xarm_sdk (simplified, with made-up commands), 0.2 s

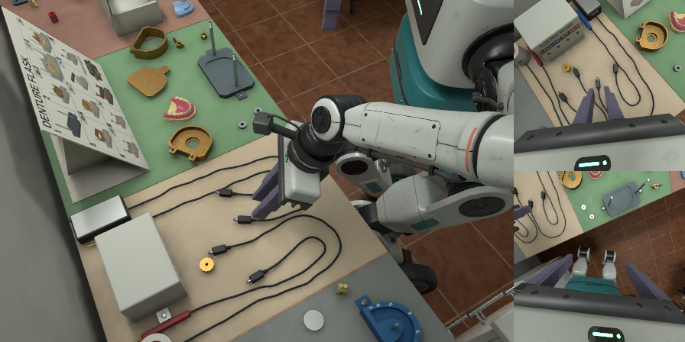R 305 -1 1041, 0 0 -100, 0 -100 0, 128. L 413 321 847, 42 2 -91, 4 -100 -1, 24. Camera 387 670 1501, 5 -54 -84, -100 -6 -2
right.set_servo_cartesian([305.1, -1.2, 1041.1, -180.0, 0.0, 0.0])
right.set_gripper_position(850)
left.set_servo_cartesian([413.0, 321.2, 847.4, -179.5, -24.6, 2.0])
left.set_gripper_position(161)

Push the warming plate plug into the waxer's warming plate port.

right.set_servo_cartesian([305.1, -1.0, 1041.0, -180.0, 0.0, -0.1])
left.set_servo_cartesian([414.4, 321.8, 845.6, -179.5, -24.7, 2.0])
